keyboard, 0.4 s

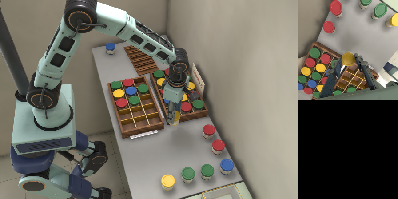R 99 1007 808, 1 100 0, -47 0 -88, 47. Base. Camera 1130, 0 75 66, 100 0 0

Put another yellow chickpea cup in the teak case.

> a58 w79 x4
